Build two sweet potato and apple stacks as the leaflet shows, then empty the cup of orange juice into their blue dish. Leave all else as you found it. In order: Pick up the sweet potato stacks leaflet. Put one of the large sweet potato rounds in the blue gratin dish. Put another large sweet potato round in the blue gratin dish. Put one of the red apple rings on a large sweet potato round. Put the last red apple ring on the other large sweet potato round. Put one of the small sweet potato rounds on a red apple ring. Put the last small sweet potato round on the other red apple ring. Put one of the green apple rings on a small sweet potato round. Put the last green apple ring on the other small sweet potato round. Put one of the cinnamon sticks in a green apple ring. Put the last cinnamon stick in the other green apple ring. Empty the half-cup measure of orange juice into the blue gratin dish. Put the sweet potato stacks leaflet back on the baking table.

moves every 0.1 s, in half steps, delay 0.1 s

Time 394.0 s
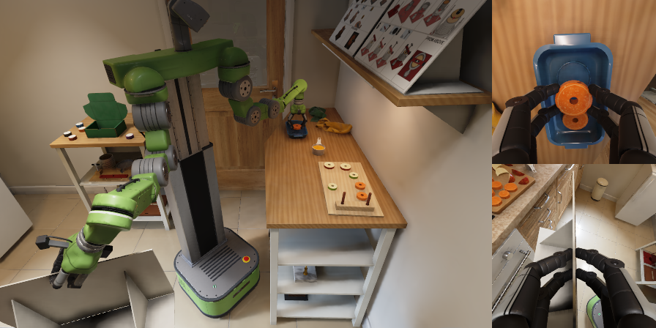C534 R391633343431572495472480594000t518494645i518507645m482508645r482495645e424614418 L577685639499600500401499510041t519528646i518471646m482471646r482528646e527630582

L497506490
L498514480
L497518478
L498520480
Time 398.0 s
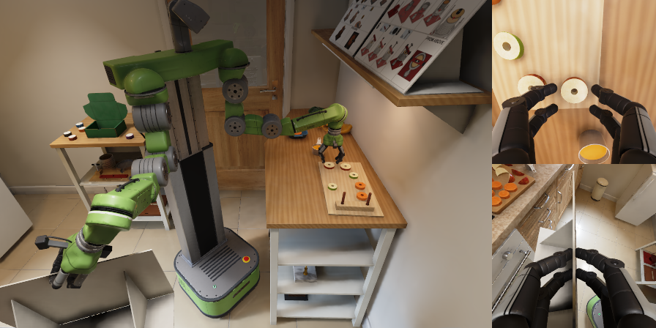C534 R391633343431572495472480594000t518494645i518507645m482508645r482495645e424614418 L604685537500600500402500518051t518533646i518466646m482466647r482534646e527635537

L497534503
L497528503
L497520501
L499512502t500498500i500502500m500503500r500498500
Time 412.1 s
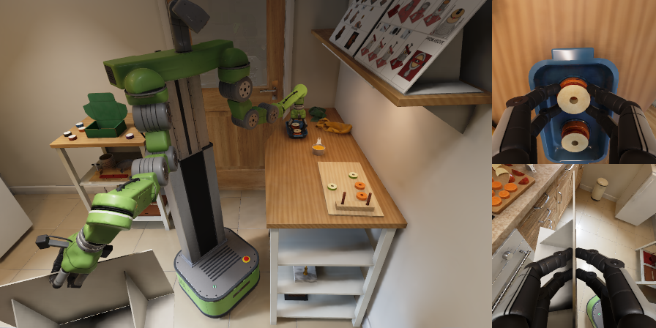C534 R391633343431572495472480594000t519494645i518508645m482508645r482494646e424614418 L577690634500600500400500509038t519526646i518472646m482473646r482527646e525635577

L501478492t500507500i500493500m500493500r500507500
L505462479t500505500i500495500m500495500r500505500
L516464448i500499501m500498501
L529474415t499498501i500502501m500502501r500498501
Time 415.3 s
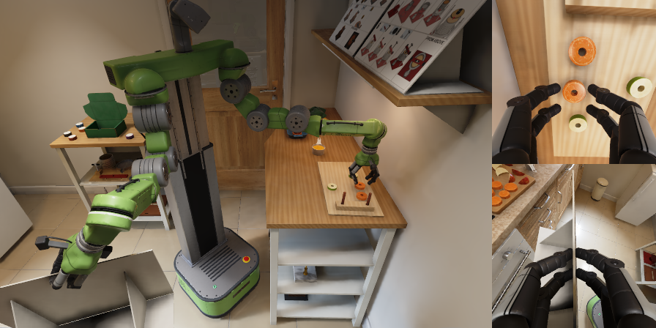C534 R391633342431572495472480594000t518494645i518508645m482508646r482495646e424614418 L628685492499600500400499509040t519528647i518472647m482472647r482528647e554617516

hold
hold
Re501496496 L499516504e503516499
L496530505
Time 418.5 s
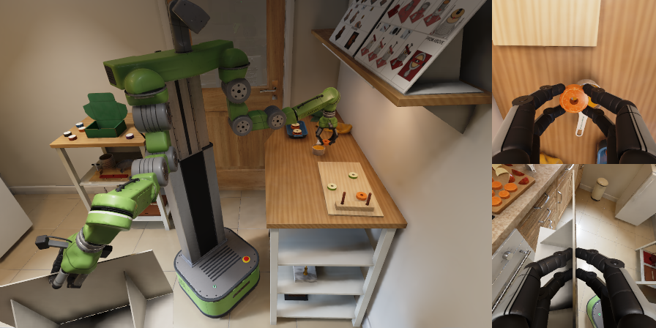C534 R391633343431572495472480594000t519494645i518508645m482508646r482495646e424614418 L604677572501600499401501512025t519520646i518479646m482480646r482520646e532629551

L466494611
L469494610
L469496610
L467498609
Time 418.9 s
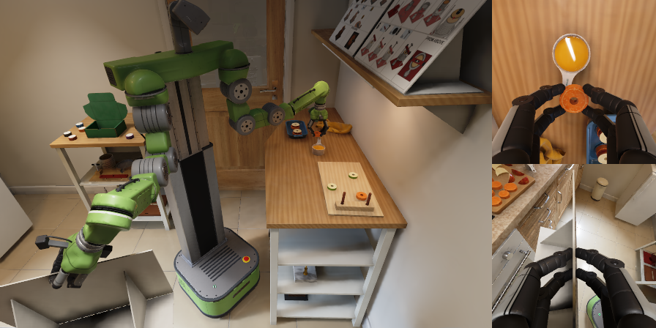C534 R391633343431573495472480594000t519494645i518508645m482508646r482495646e424614418 L597676596500600500401500511025t519520646i518479646m482480646r482520646e531628560

L466498611
L466498611502498501500
L466498611
L467498609
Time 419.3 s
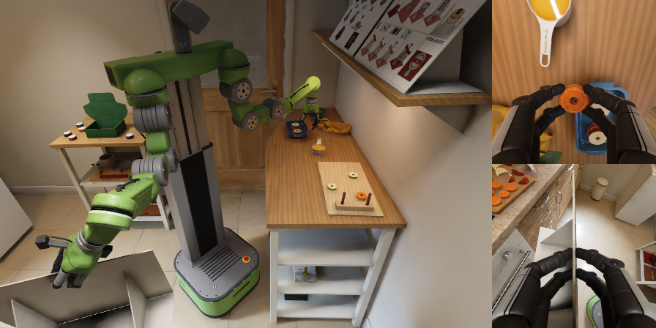C534 R391633343431572495472480594000t519494645i518508645m482508646r482495646e424614418 L591676619500600500401500511025t519520646i518479646m482480646r482520646e532626572

L467500609
L469502610
L469506610
L468508605
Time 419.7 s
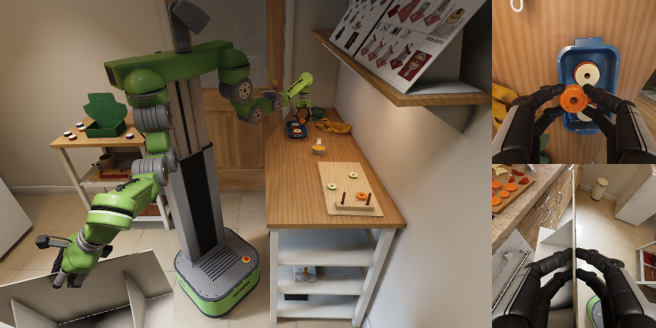C534 R391633343431572495472480594000t519494645i518508645m482508646r482495646e424614418 L584676642500600499401500510025t519520646i518479646m482480646r482520646e533621586

L473512590
L479512567
L488508536
hold
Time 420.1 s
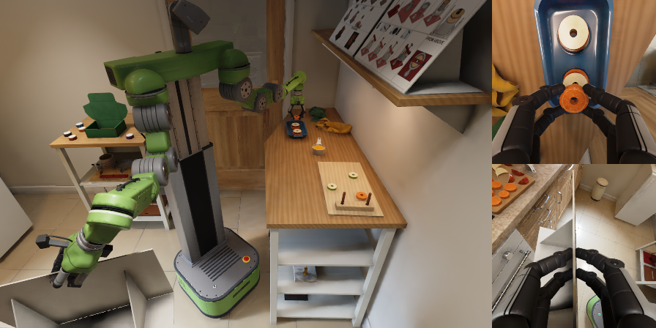C534 R391633343431572495472480594000t519494645i518508645m482508646r482495646e424614418 L578678661499600499401500510025t519520646i518479646m482480646r482520646e533614599

hold
hold
hold
hold
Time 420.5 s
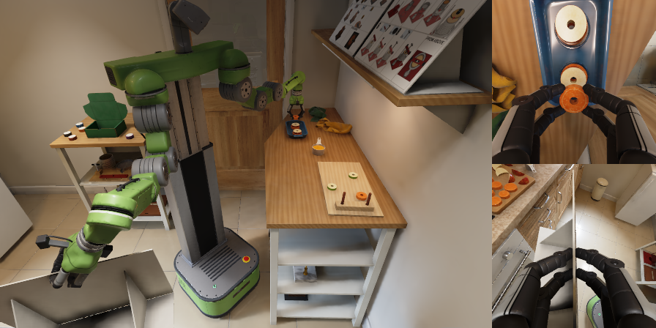C534 R391633343431572495472480594000t519494645i518508645m482508646r482495646e424614418 L578679662500600500401500510025t519520646i518479646m482480646r482520646e533613599

L498508493
L497514484
L494520479
L496520482500498500500
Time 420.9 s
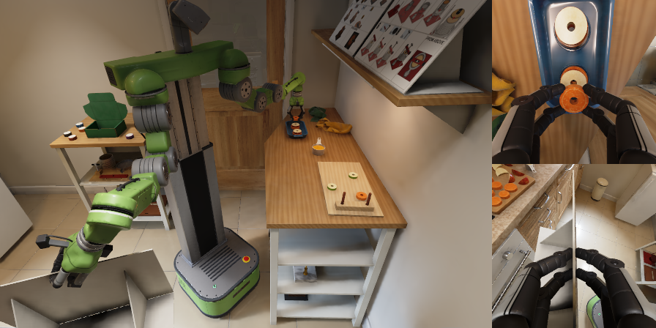C534 R391633343431572495472480594000t519494645i518508645m482508646r482495646e424614418 L578681660500600500401500510025t519520646i518479646m482480646r482520646e533616598

L496520486
L498518493t499495498i501508497m501507498r501493498
L499520497t500498499i500503499m500502499r500497499
L497518501t500501500i500499500m500499500r500501500
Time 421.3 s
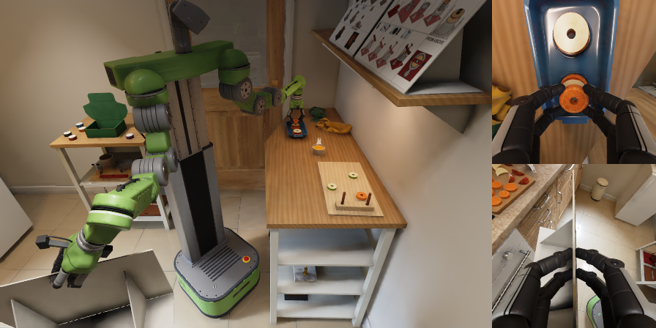C534 R391633343431572495472480594000t519494645i518508645m482508646r482495646e424614418 L578685657500600500400500509025t519520646i518479646m482480646r482520646e532620596

L497508501t500501500i500499500m500499500r500501500
Rt500513493i500478487r500519490 L497502501499498497500t500502500i500498500m500498500r500502500
Lt500502500i500498500m500498500r500502500
L498496499500496500500t500505500i500495500m500495500r500505500
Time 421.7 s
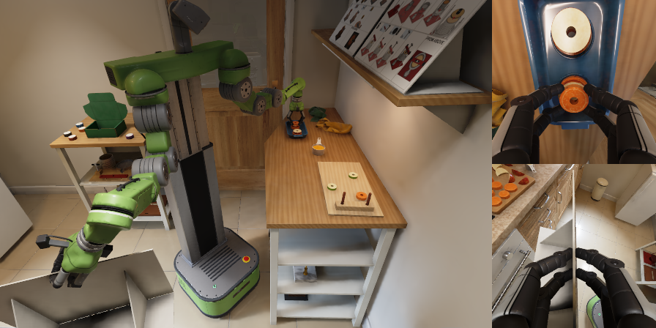C534 R391633343431572495472480594000t519494645i518508645m482508646r482495646e424614418 L578687657500600500400500509029t519522646i518477646m482478646r482522646e532621596

Re500498500 L499478489t499506500i500495500m500494500r500506500e499508491
L505462474
L513464443t499502501m500497501
L520476410
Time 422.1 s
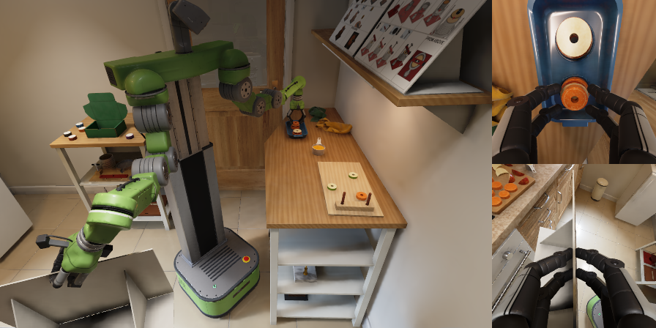C534 R391633343431572495472480594000t519494645i518508645m482508646r482495646e424614418 L578683655500600500400500507040t519528646i518472646m482473646r482528646e532622594

L522486391
L524490388
L526494388
Re500496500 L528494389e494522437
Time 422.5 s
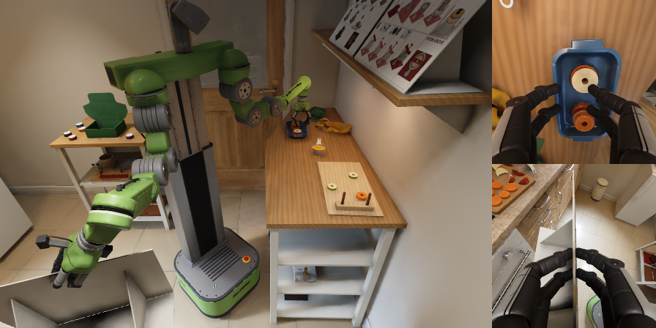C534 R391633343431572495472480594000t519494645i518508645m482508646r482495646e424614418 L583680634500600501400500507041t518528647i518471646m482471647r482529646e530628580

L525496390497502501500
L525498390
L526498388
L528498389
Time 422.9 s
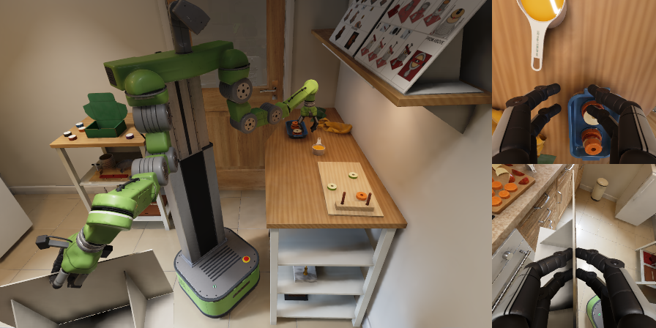C534 R391633343431572495472480594000t519494645i518508645m482508646r482495646e424613418 L589679611500600501400500508041t518528647i518471646m482471647r482529646e528632566

L528498389
L527500391
L525500390
L525500390
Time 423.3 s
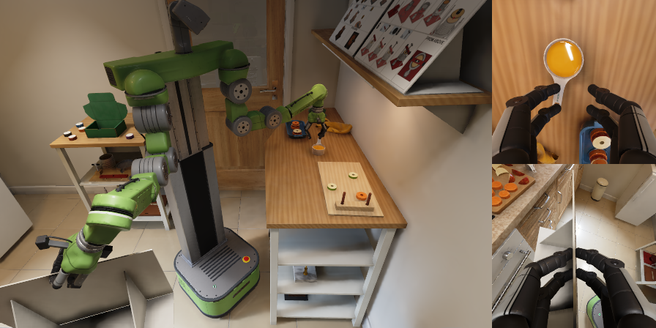C534 R391633343431572495472480594000t519494645i518508645m482508646r482495646e424613418 L595678588500600501400500508041t518528647i518471646m482471647r482529646e527632555

L527500391
L527502391
L527502391498502499500
L525502390
